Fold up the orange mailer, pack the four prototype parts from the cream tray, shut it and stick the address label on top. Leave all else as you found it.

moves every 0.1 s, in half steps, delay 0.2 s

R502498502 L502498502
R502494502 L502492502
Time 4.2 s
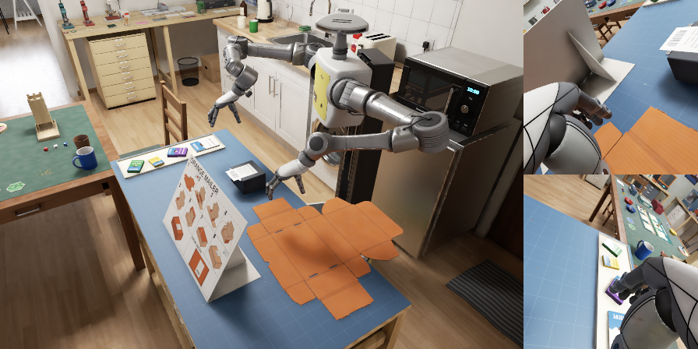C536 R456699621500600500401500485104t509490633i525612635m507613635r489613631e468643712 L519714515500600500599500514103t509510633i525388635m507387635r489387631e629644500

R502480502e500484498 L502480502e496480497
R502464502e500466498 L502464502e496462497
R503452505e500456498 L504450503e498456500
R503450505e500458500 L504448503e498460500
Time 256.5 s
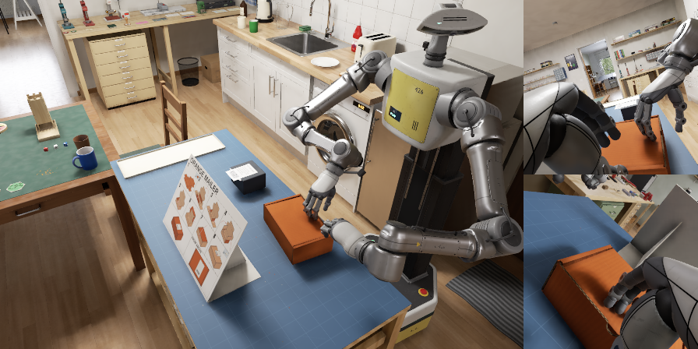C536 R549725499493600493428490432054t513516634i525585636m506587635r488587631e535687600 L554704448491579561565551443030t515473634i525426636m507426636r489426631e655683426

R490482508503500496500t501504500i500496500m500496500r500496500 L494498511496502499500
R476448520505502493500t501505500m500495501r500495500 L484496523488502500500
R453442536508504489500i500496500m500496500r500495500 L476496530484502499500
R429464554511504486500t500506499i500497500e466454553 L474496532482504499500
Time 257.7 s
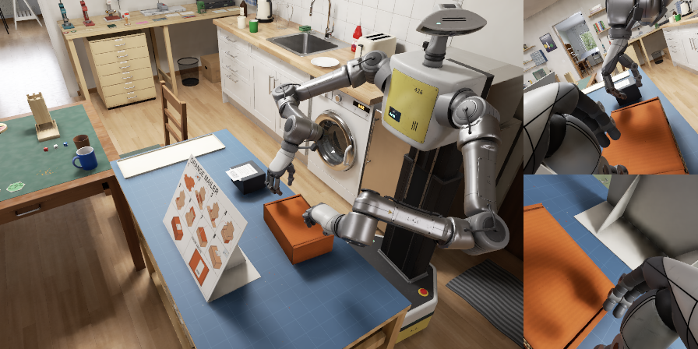C536 R515714523517598511424520438042t514521634i524580635m506580635r488581631e524668623 L542704460495592538561533428030t515473634i525426636m507426636r489426631e644679426

R413492564511506486500 L474498530484504501500
R413490564513506486500 L476498530482504499500
R413490564513506486500 L476496530482502499500
R411492563513506486500 L474496530484502501500
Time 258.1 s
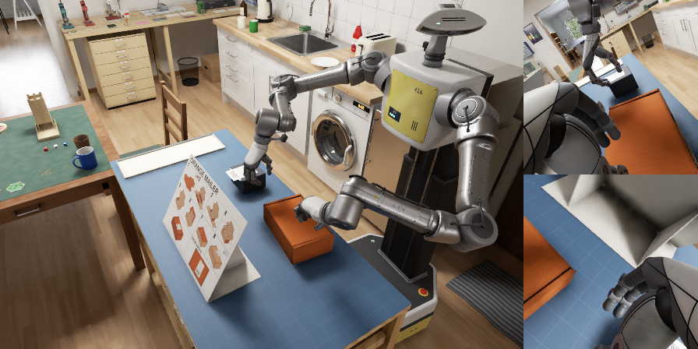C536 R496713537530594519425535444042t514521634i524580635m506580635r488581631e522661630 L536705466497596526559523423030t515473634i525426636m507426636r489426631e636677427

R411492563513506486500e487466471 L476498530484504501500
R414492562515506484500 L477498528484504499500
R414492562515506486500 L477498528484504499500
R416494562513504486500 L476500530484504501500
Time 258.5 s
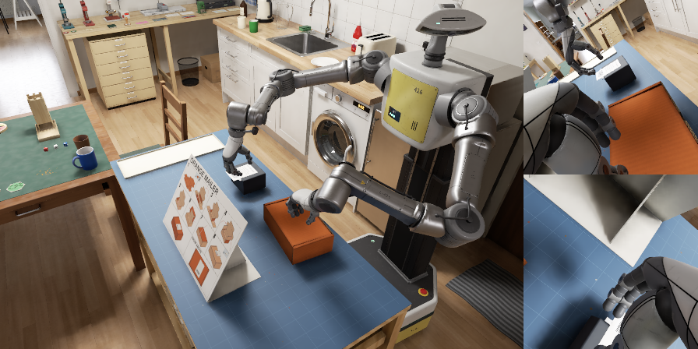C536 R476711552542587526428550451042t514521634i524580635m506580635r488581632e520654628 L530705471498599513557512419030t515473634i525426636m507426636r489426631e628675429

R439494546510502490500 L482498523487502502500
R476496520
L504496501498500500500
R506496501501500504500
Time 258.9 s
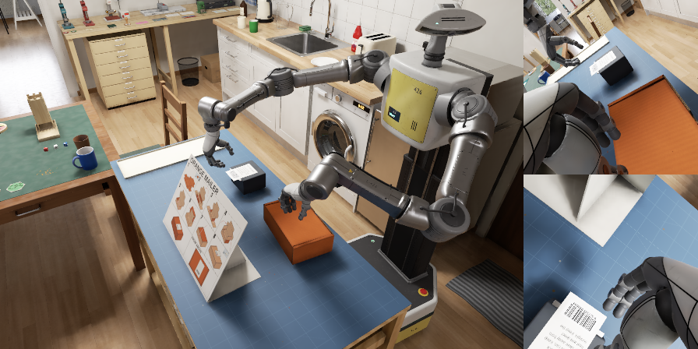C536 R459710564554578531434562458042t514521634i524580635m506580635r488581632e518649615 L525705477499600502555502417030t515473634i525426636m507426636r489426631e620673432

L504498501
hold
hold
hold
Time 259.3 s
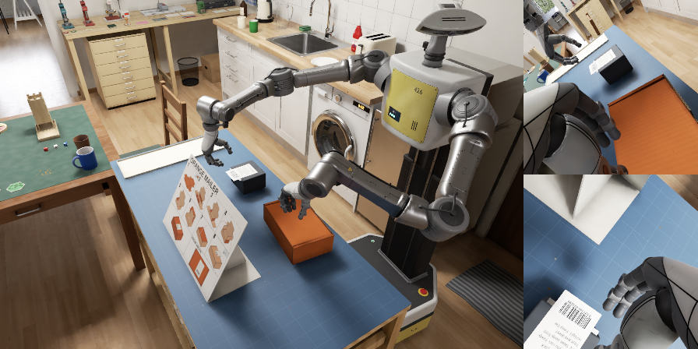C536 R459709565553579532433562459042t514521634i524580635m506580635r488581632e518648615 L525705477499600501555501417030t515473634i525426636m507426636r489426631e620672432

R508498499
L504498501
hold
hold
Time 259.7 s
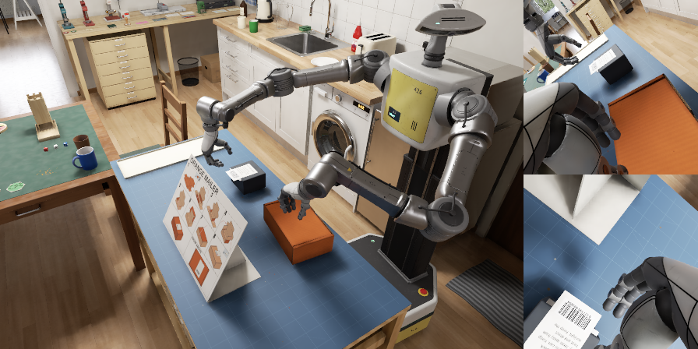C536 R459710565552579532433562459042t514521634i524580635m506580635r488581632e518649615 L525705477499600501555501417030t515473634i525426636m507426636r489426631e620672432

R505502497
R513520482
R522542469500502500500
R520556469
